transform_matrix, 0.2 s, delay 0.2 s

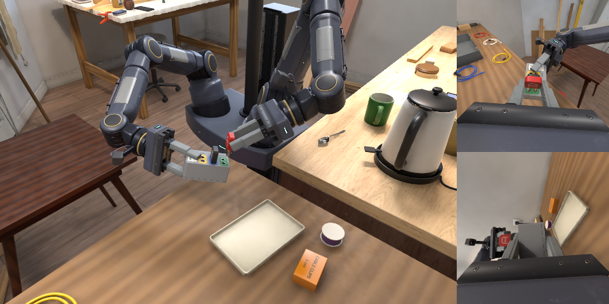R 497 313 165, -33 93 -13, 23 -5 -97, 45. L 419 369 226, 76 -49 -43, -57 -81 -9, 31. Camera 841 798 641, -55 -59 -60, -73 68 0
right matrix: 0.914 0.233 -0.332 0.497 0.352 -0.050 0.935 0.313 0.202 -0.971 -0.127 0.165; gripper: 0.045
left matrix: 0.308 -0.575 0.758 0.419 -0.318 -0.813 -0.487 0.369 0.897 -0.091 -0.433 0.226; gripper: 0.031

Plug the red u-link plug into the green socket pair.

right matrix: 0.915 0.231 -0.332 0.496 0.351 -0.046 0.935 0.313 0.200 -0.972 -0.124 0.165; gripper: 0.035
left matrix: 0.294 -0.583 0.758 0.423 -0.331 -0.806 -0.491 0.366 0.897 -0.106 -0.430 0.212; gripper: 0.000
